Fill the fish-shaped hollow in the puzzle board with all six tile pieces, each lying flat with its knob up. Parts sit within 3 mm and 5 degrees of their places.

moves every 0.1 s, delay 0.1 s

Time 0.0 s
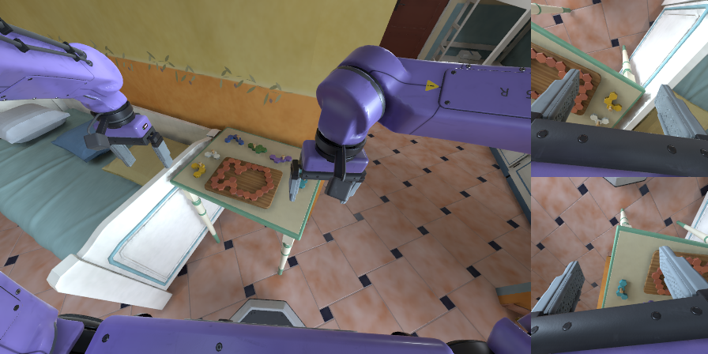C549 R526578304500600500400500504094e602524268 L420585333500600500400500504094e446504257

hold
B501500496
B504500487
B509500472
B513500457
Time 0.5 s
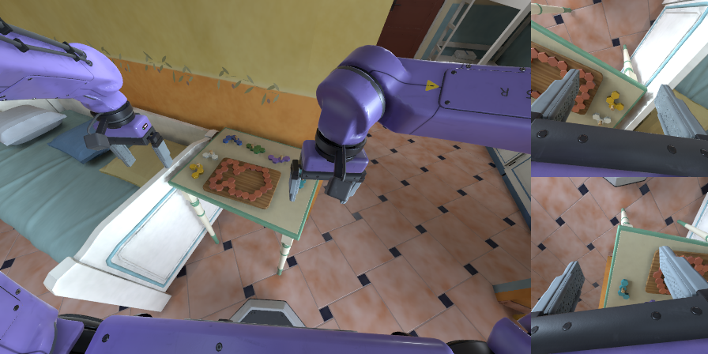C549 R526578304500600501400500504094e601524269 L420585333500600500400500504094e446504257

R502501502 L503500503 B517499444
B520499434
R502500500 B523498426
B524498421
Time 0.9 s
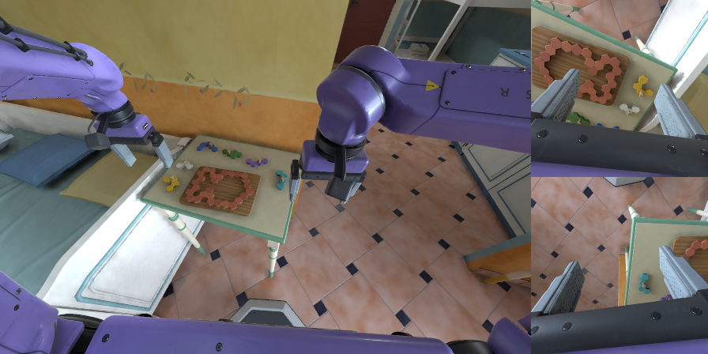C549 R526579304500600500400500504094e600524269 L420585333500600500400500504094e445504255

L501500500 B525498418
B525498419
B525498420
B523498425
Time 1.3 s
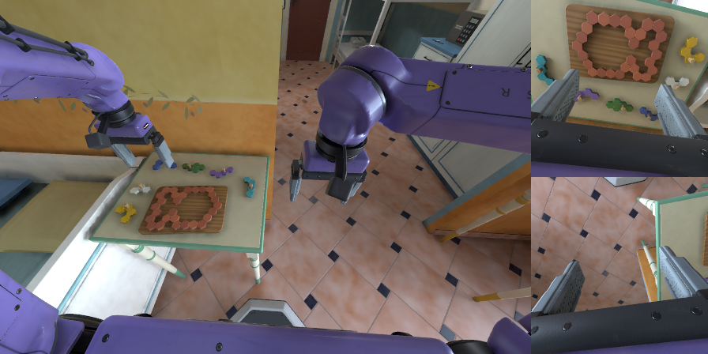C549 R526579304500600500400500504094e600524269 L420585333500600500400500504094e445504255

B521499434
B518499445
B514499456
L498500499 B509500469
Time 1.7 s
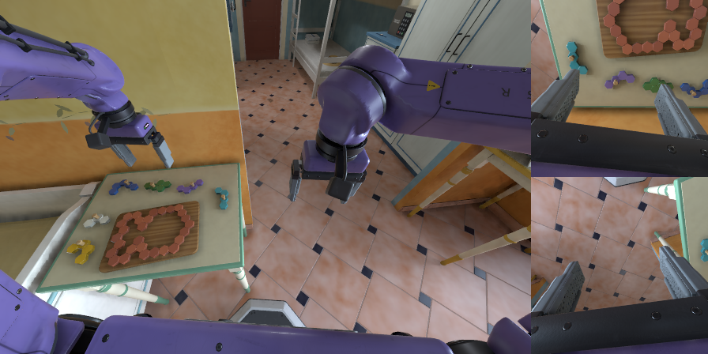C549 R526579304500600500400500504094e601524269 L420585333500600500400500504094e445504256

L498500498 B505500484
R498499498
hold
hold
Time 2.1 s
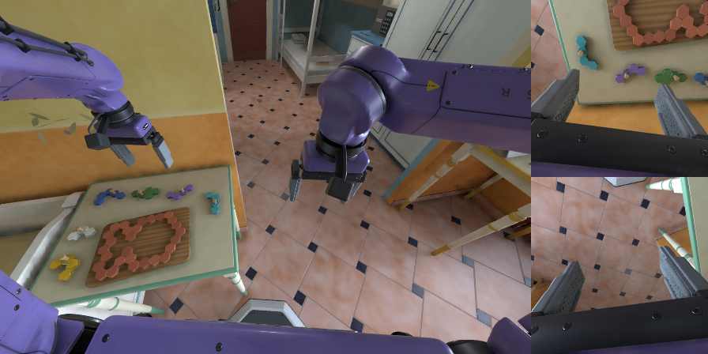C549 R526578304500600500400500504094e602524268 L420585333500600500400500504094e446504258

hold
hold
L504503501500501500494
L508507502500502500479
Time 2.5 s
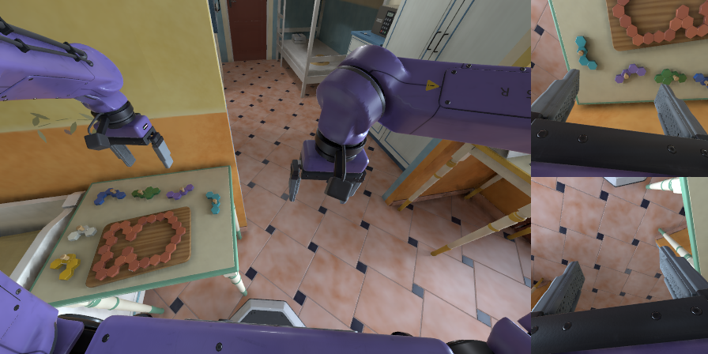C549 R525578304500600500400500504094e601524268 L420585333500600500400500504094e446504257

L515519505500504500500
L522531508500506500484
L528543510500507500500
L531551511500508500485
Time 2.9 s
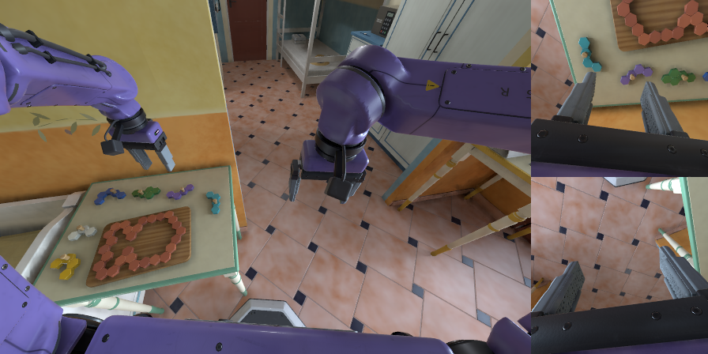C549 R525578304500600500400500504094e602524268 L425591335500600500400500508057e447505260

L531556511500508500500
L530560510500508500492
L530564510500508500500e511519535
L530567511501508500500e512523537
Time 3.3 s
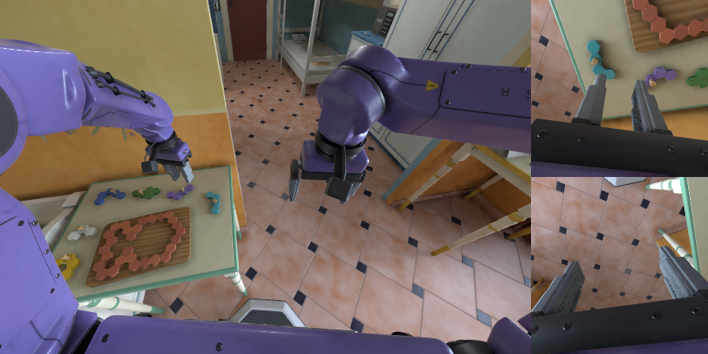C549 R525578304500600500400500504094e602524268 L434609338500600499401500517034e449508268

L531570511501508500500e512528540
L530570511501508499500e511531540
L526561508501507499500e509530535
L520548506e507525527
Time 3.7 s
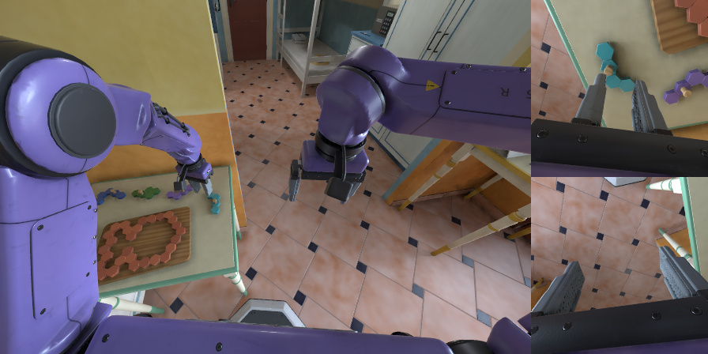C549 R525578304500600500400500504094e601524268 L444631342500600499403500525034e453517281

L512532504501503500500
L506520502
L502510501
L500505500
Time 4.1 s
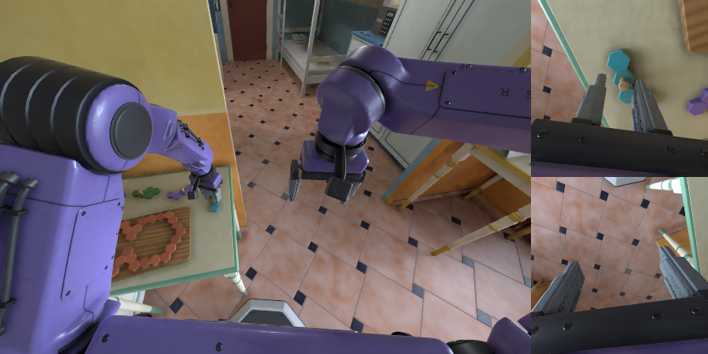C549 R525578304500600500400500504094e602524268 L448642343500600500404500529034e455524288

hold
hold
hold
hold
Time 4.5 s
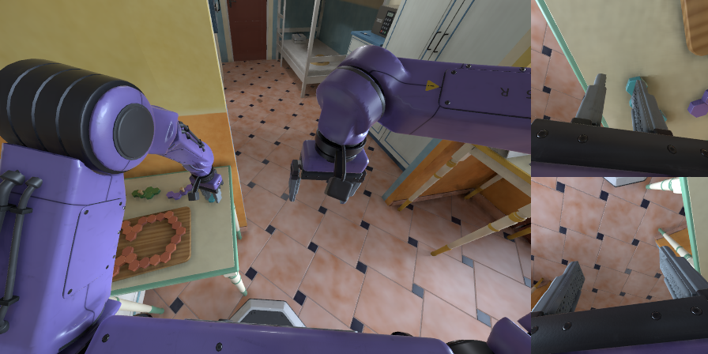C549 R525578304500600500400500504094e602524268 L448643343500600500404500529034e455524289

L497499506
L493500513
L486500526
L481500535
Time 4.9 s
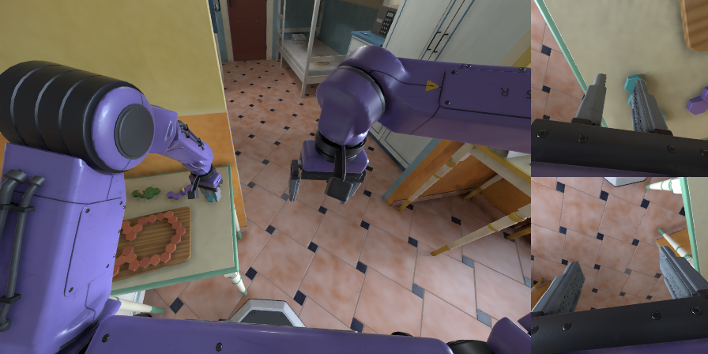C549 R525578304500600500400500504094e601524268 L447642345500600500404500529034e454525289

L481500537
L484501530
L490502519
L495503509
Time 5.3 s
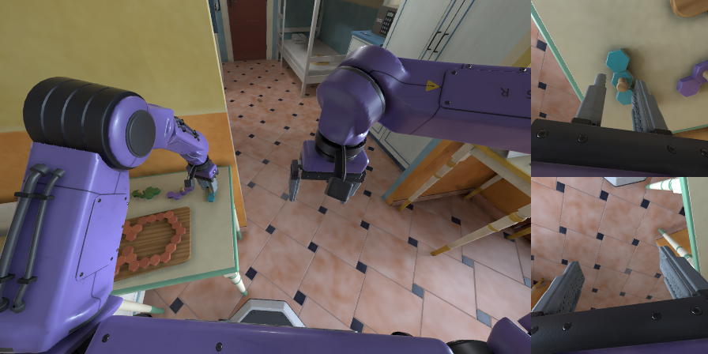C549 R526578304500600500400500504094e602524268 L441643356500600500404500529034e450530294

hold
L500502500
hold
hold
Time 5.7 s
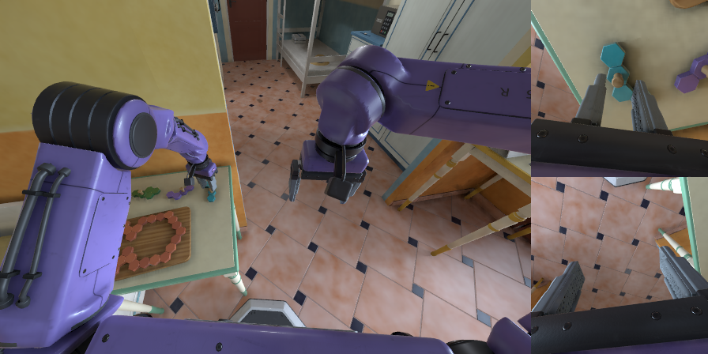C549 R525578304500600500400500504094e601524268 L440643357500600500404500529034e449532296

L501508500
L502516500500500500489
L502520500
L501518500
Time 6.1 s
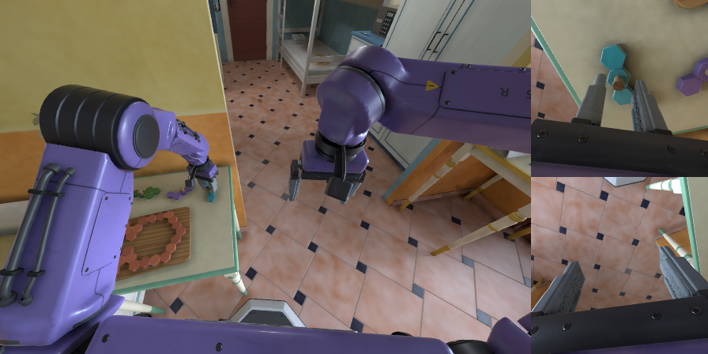C549 R525578304500600500400500504094e601524268 L441646357500600500404500529024e449533297

L501512500
hold
hold
L500500500500500500477
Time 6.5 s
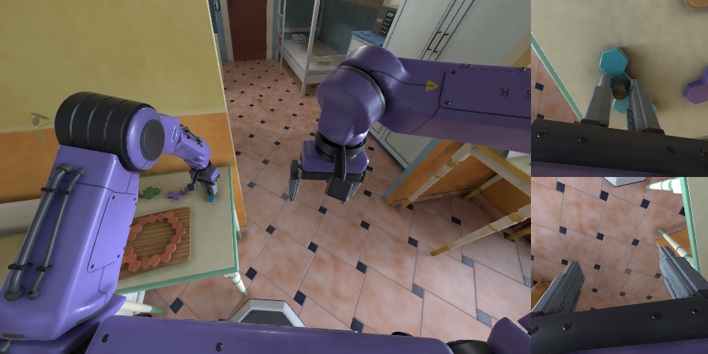C549 R525578304500600500400500504094e602524268 L441650357500600500404500529023e449536299

hold
hold
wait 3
L500487500
L499475499
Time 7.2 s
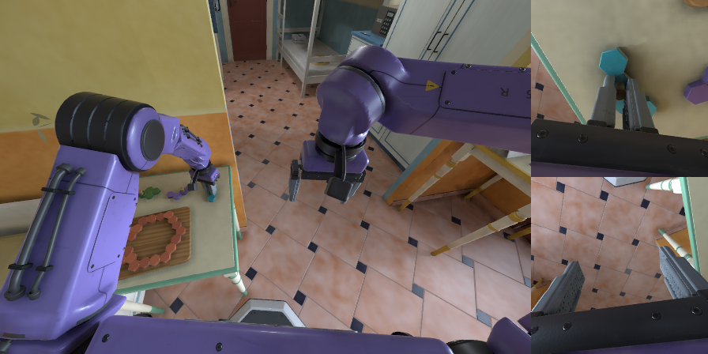C549 R525578304500600500400500504094e602524268 L441650357500600500404500529015e449536299

L495464493500501500500
L489462483500503500500
L478467467500507500500
L469474452500510500500e485463468
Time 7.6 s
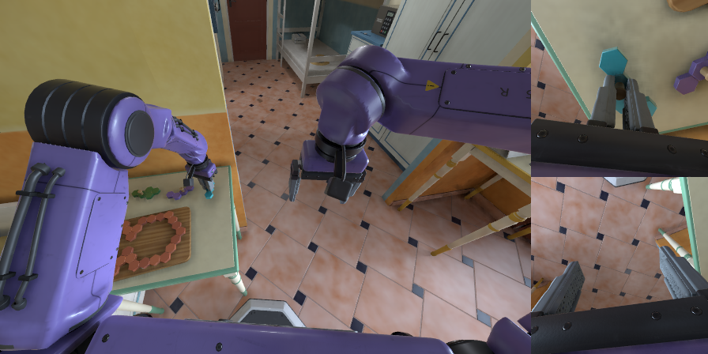C549 R525578304500600500400500504094e601524268 L440641356500600500405500530015e448529294

L461484442499512500500
L458492437499513500500
L457497436499514500500
L457500435499514500500
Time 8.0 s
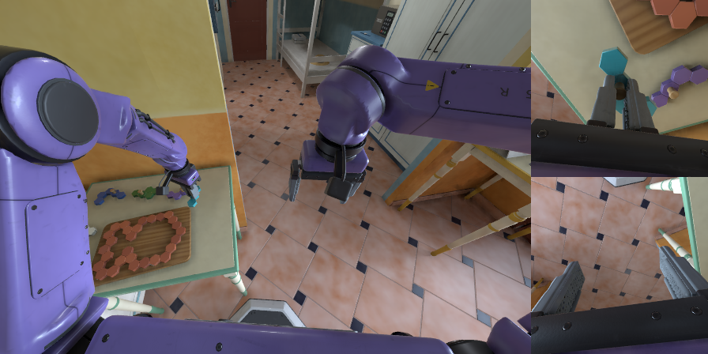C549 R525578304500600500400500504094e602524268 L429635340500600501409500541015e442518284

L457500435499514501500
L459501437499513501500
L466503446500511501500
L474506458500509500500
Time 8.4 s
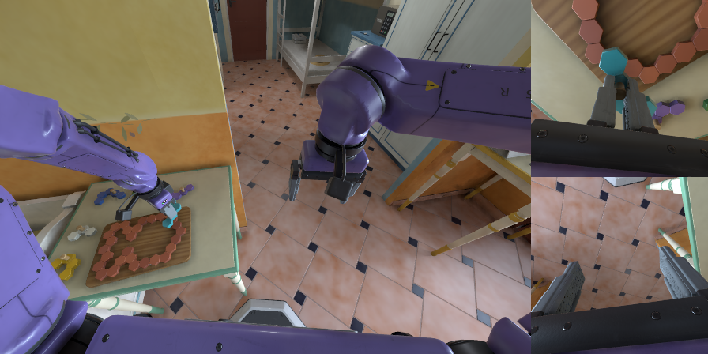C549 R526578304500600500400500504094e602524268 L416634319500600500416500554015e432511274

L484508474
L492509487499503500500
L497507496
hold
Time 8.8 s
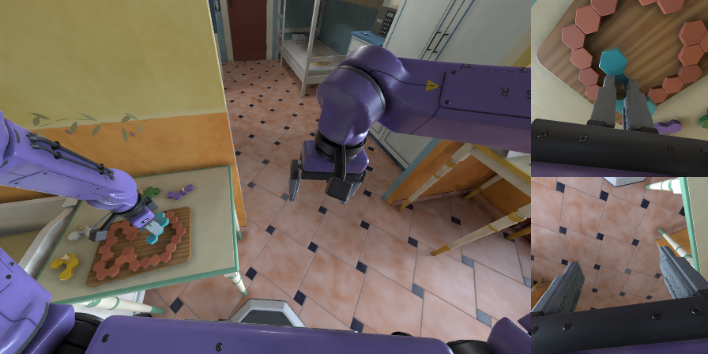C549 R526578304500600500400500504094e602524268 L410637309500600500420500560015e426509269

hold
hold
L499506500
L499513500
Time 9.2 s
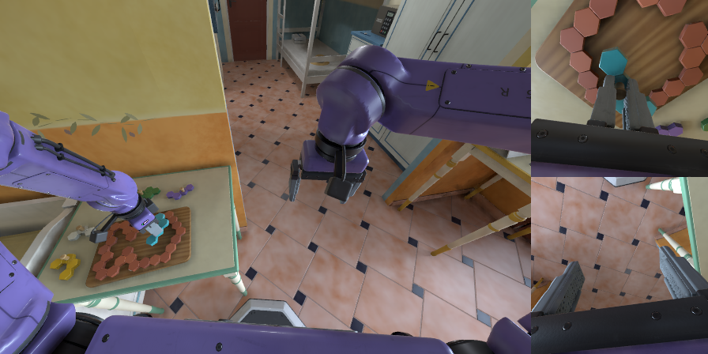C549 R525578304500600500400500504094e602524268 L409638308500600500420500561015e426510270

L499518501
L499518501
L499515500
L500512500
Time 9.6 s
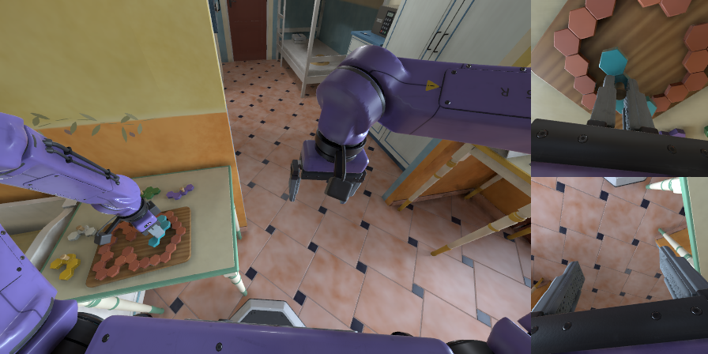C549 R525578304500600500400500504094e602524268 L409642309500600500420500560015e424512274

L500509499
L500508500
hold
hold
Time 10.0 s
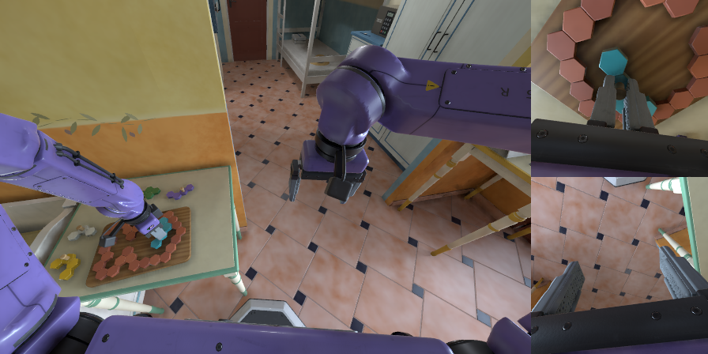C549 R525578304500600500400500504094e602524268 L409646309500600500420500561015e423514277

hold
hold
L500499500500500500514
L500497500500500500508
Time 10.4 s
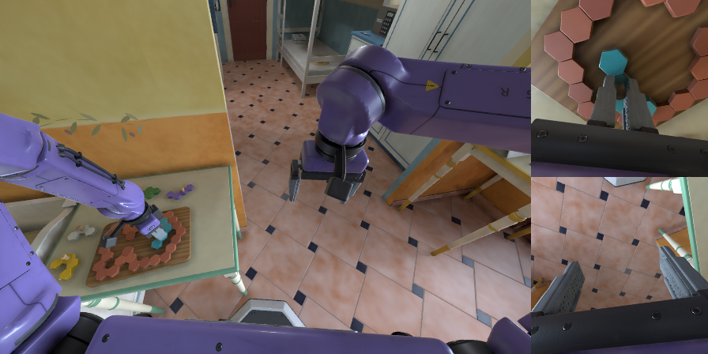C549 R525578304500600500400500504094e602524268 L409646309500600500420500561015e422515277

L500486500
L499475501
L495470506500499500500
L488474514500497500505
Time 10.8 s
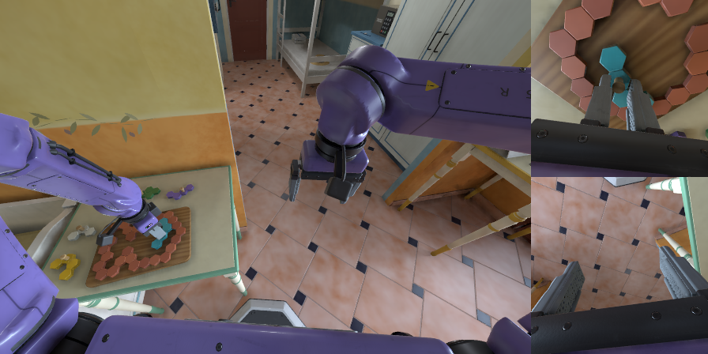C549 R526578304500600500400500504094e602524268 L409642309500600500420500561023e423513275

L474484529500493500500e498504505
L461493544500490500503e490514520
L452498554500488500500e484523530
L449500558500487500503e480528532
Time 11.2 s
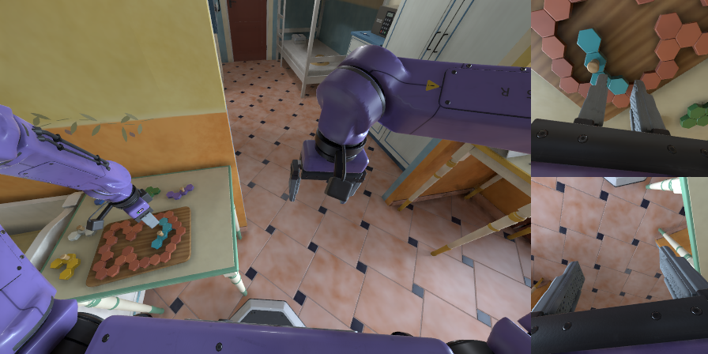C549 R525578304500600501400500504094e601524268 L400636318500600500416500555031e423512274

L448500558500486501500e479532532
L448501558500486501500e478536532
L448504559500486501500e477542533
L450508558501487500500e477547533
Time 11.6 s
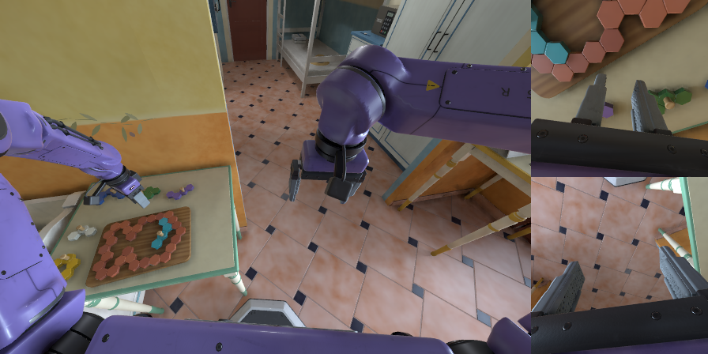C549 R525578304500600501400500504094e602524268 L384637336500600499409501541034e417522284

L457511549501489500500e480546528
L467513537501491501500e484540521
L480512522e490528513
L491511511e494517507
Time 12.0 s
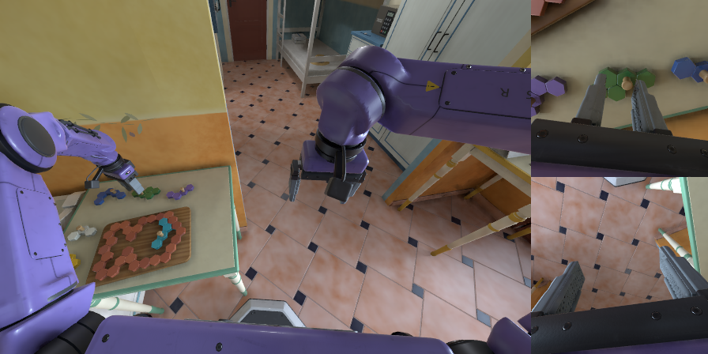C549 R526579304500600500400500504094e602524268 L371640351500600499405501530034e410536293

Le498507503
L500504501
hold
hold
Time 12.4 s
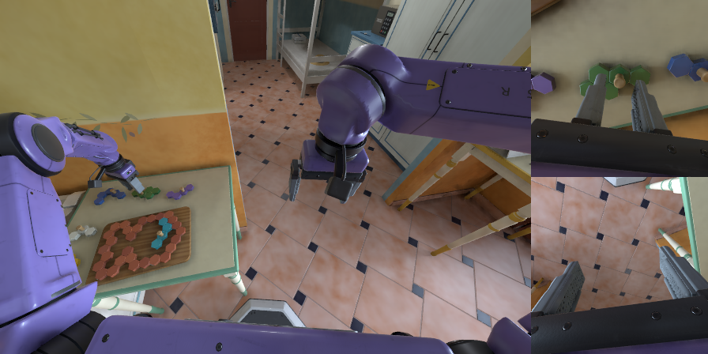C549 R525578304500600500400500504094e602524268 L369642353500600500404500529034e408540295

hold
hold
L500509501
L500518502500500500489
L500524502
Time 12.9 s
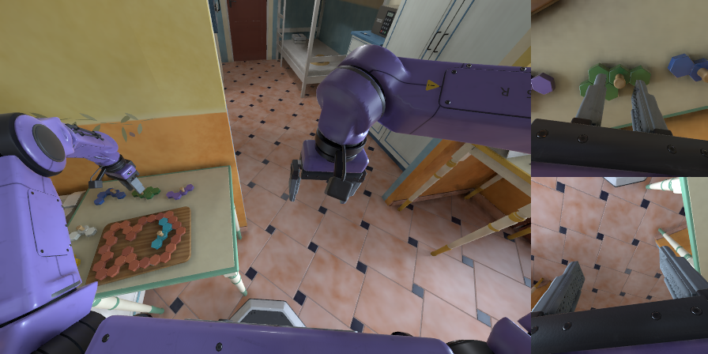C549 R525578304500600500400500504094e601524268 L369643353499600500404500529029e408541295

L500521502
L500514501
hold
hold
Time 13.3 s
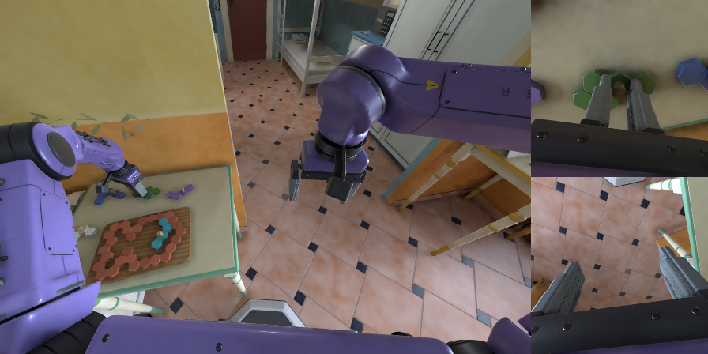C549 R526578304500600500400500504094e602524268 L369650353500600499404500529023e407545297

L500500500500500500477
hold
L500500500
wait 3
L500487500
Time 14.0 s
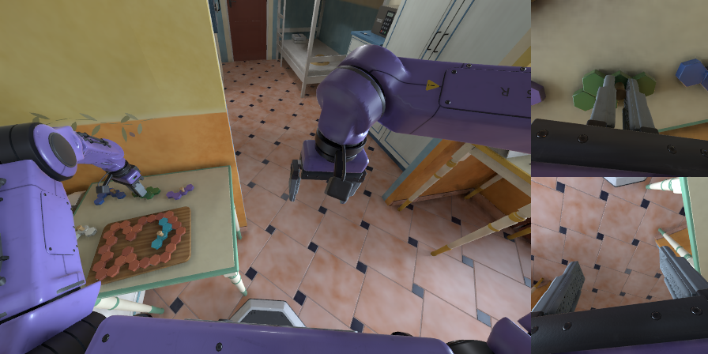C549 R525578304500600500400500504094e602524268 L369650353500600500404500529015e407546297

L501475499500501500500
L503464494500506500500
L508462485500513500500
L514466472500526499500
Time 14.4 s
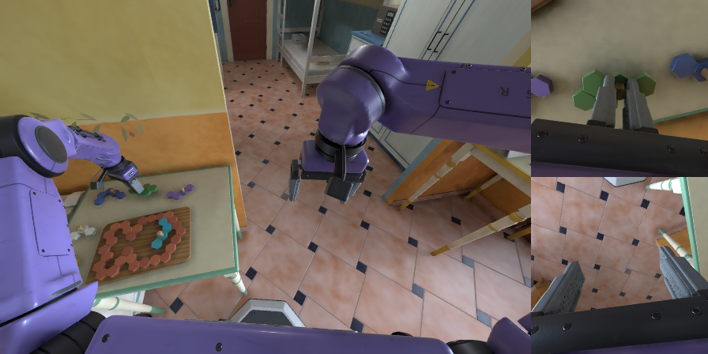C549 R526578304500600500400500504094e602524268 L370643353499600500405500532015e408542295

L520473460500538499500
L524484451499546500500
L527492447499550500500e498462462
L528497446499552500500e497468462
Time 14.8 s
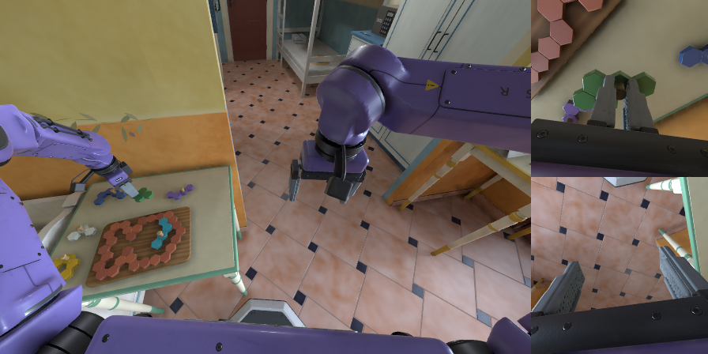C549 R525578304500600500400500504094e602524268 L375635341500600500424499565015e408528286

L528499446499552500500
L528500445499552500500
L528500445499552500500
L528500446499552499500
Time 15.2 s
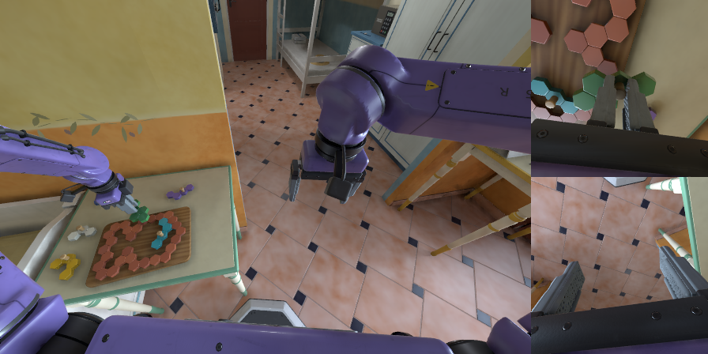C549 R525578304500600500400500504094e602524268 L384634324499600500471500596015e407518273

L527501447499551499500
L524503456499543499500e496489469
L518506466500533500500e502492482
L511508479500520500500e504496496
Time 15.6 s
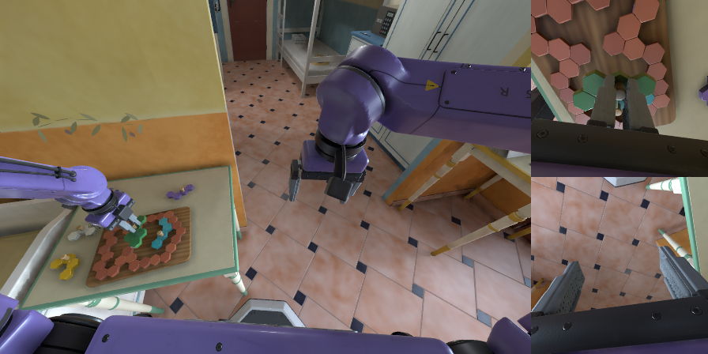C549 R525578304500600500400500504094e602524268 L393635309500600500524500597015e405513260

L505509490e502500502
hold
L500504499
hold
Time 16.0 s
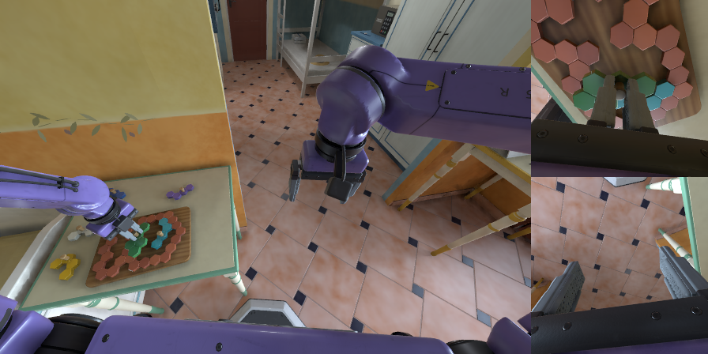C549 R525578304500600500400500504094e602524268 L395637305500600500536500593015e406512259

hold
hold
hold
L500506500
L500513500
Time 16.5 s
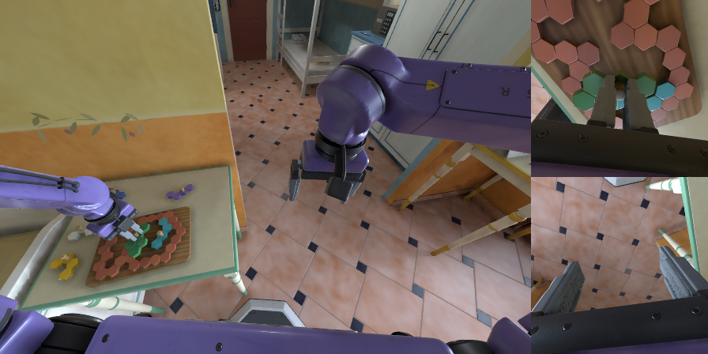C549 R525578304500600500400500504094e602524268 L395637305500600500536500593015e406512260

L500517500500501500500
L500518500
L500515501
L500512500500500500500
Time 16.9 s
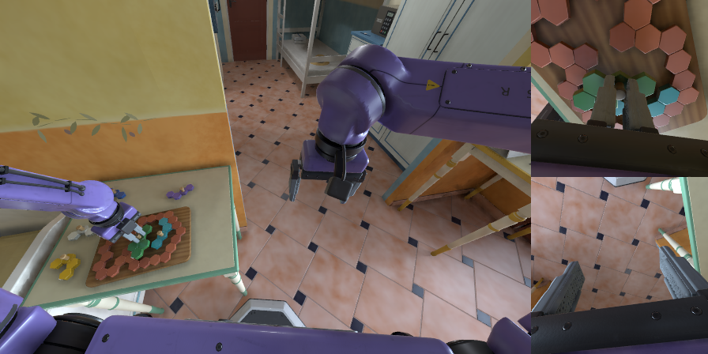C549 R525578304500600500400500504094e602524268 L395642305500600500536500593015e405514263

L500509500
L500508500
hold
hold
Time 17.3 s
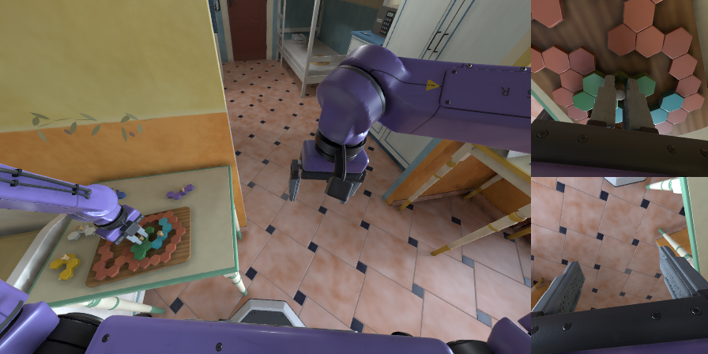C549 R525578304500600500400500504094e602524268 L395646305500600500536500593015e404516266

hold
hold
L500499500500500500514
L500497500500500500508
L500486500
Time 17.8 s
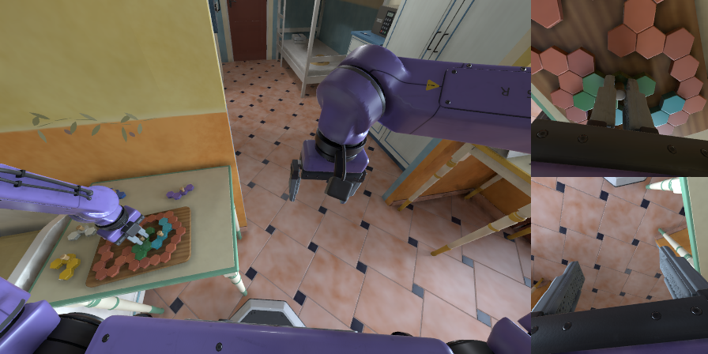C549 R525578304500600500400500504094e602524268 L395646305500600500536500593023e403517267

L500475500
L494470506500497500500
L486474513500494500504
L470484528499487500500
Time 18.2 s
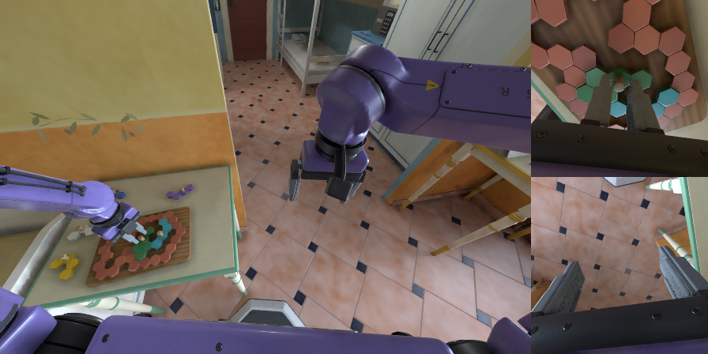C549 R525578304500600500400500504094e602524268 L394640305500600500536500593023e405514262

L457493541499482500503
L447498550499478500500
L443500554500477500503
L442500554501476500500
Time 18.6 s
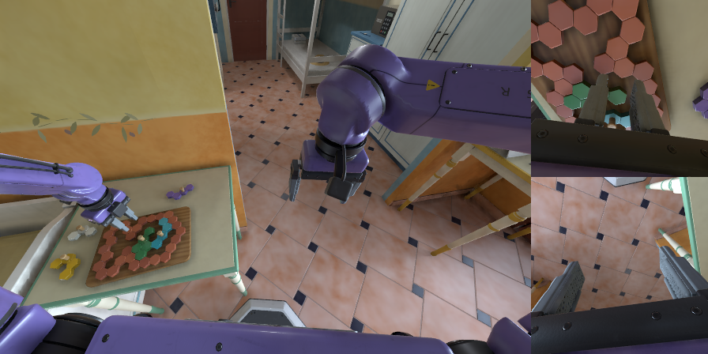C549 R525578304500600501400500504094e602524268 L383636316500600499520501598030e401517265

L442500554501476500500
L442500554501475501500
L442501555501475501500
L442504554501476501500
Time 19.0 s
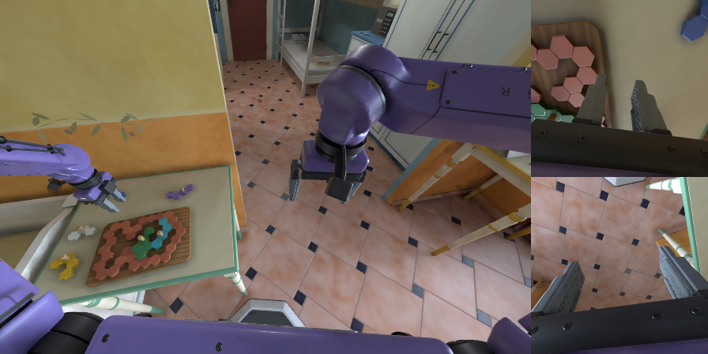C549 R525578304500600501400500504094e602524268 L364636332501600499494501600033e395529275

L444507553501477501504
L452510545501480501500
L463512535501484501500
L477513521501490500497
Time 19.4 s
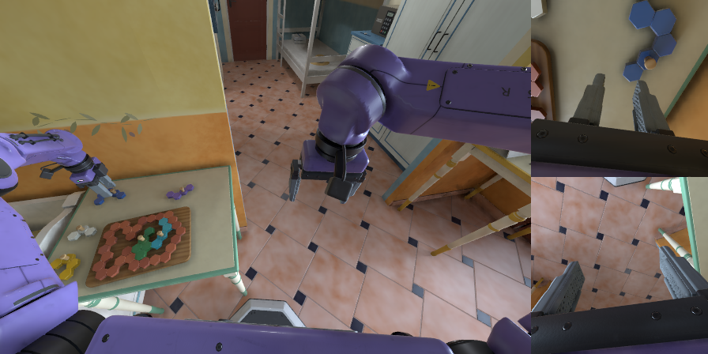C549 R526578304500600501400500504094e602524268 L347638349500600499469501595037e391548287

L489512511
L496509504
hold
hold
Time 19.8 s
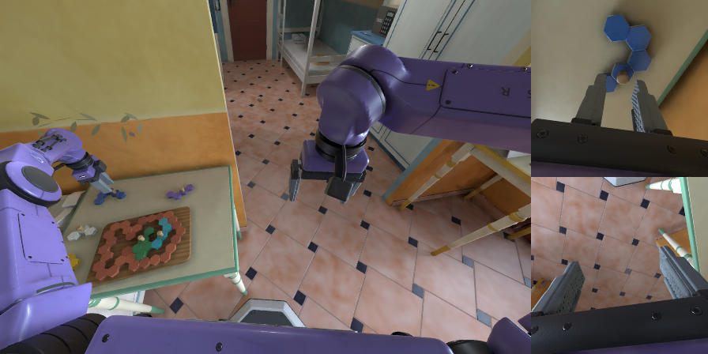C549 R526578304500600500400500504094e602524268 L341642354501600499461501592034e390562291

hold
hold
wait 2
L499509500
L498518501500500500489
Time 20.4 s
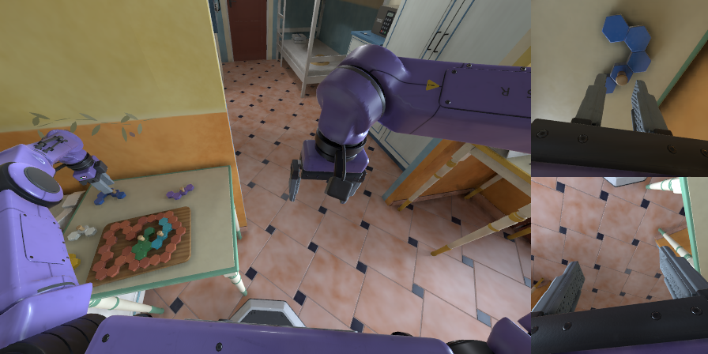C549 R525578304500600500400500504094e602524268 L341642354500600500461500592034e390562291

L498523501
L498521501
L499514500
L500507500
